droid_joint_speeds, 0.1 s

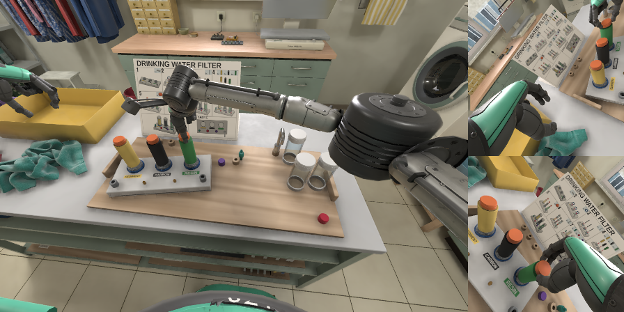R joints 87 -7 -88 70 55 -65 52, 498 219 1032, 0 0 -100, 86 51 0, 25, tips 15 24 125, 24 64 126, 6 64 125, -10 43 56, -22 42 51. L joints 79 77 -59 51 107 -81 -57, 470 609 1115, 0 0 -100, -86 50 0, 44, tips 14 -17 124, 24 -76 125, 6 -76 125, -10 -40 66, -21 -39 59. Torso joints 335. Base. Head 7 45. Camera 99 10 1391, 67 9 -74, 12 -99 -1

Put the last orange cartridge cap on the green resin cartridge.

[-0.05, -0.01, -0.03, -0.02, -0.04, 0.04, 0.01, 0.90, 0.000, 0.000, 0.000, 0.000, 0.000, 0.000, 0.000, 0.000, 0.000, 0.000, 0.000, 0.000, 0.000, 0.000, 0.000, 0.00, 0.00, 0.00, 0.00, 0.00, 0.00, 0.00, 0.54, 0.000, 0.000, 0.000, 0.000, 0.000, 0.000, 0.000, 0.000, 0.000, 0.000, 0.000, 0.000, 0.000, 0.000, 0.000, 0.000, 0.000, 0.000, 0.00, 0.00, 0.00]
